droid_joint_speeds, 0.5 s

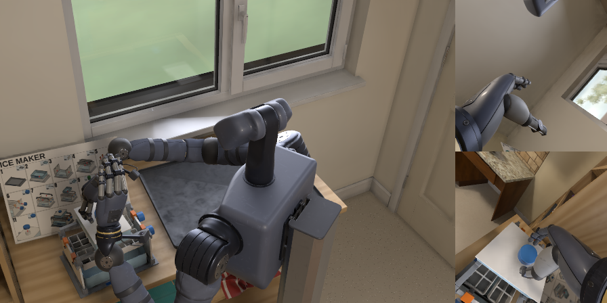R joints 59 12 -56 80 -113 72 160, 562 56 238, -1 1 -100, 30 95 0, 60, tips 15 9 124, 24 84 125, 6 84 125, -10 40 66, -21 39 60. L joints 1 14 8 138 -26 30 51, 391 172 589, 74 -49 47, 55 4 -83, 96, tips 15 12 123, 21 -106 124, 4 -106 125, -13 -107 122, -28 -104 102. Torso joints 813. Base. Camera -385 937 1532, 38 -67 -64, -86 -51 3

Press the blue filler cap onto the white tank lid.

[-0.04, 0.13, 0.04, 0.11, -0.01, 0.00, 0.06, 0.38, 0.000, 0.000, 0.000, 0.000, 0.000, 0.000, 0.000, 0.000, 0.000, 0.000, 0.000, 0.000, 0.000, 0.000, 0.000, -0.03, 0.01, 0.05, 0.02, 0.01, 0.00, 0.00, 0.00, 0.000, 0.000, 0.000, 0.000, 0.000, 0.000, 0.000, 0.000, 0.000, 0.000, 0.000, 0.000, 0.000, 0.000, 0.000, 0.000, 0.000, 0.000, 0.120]
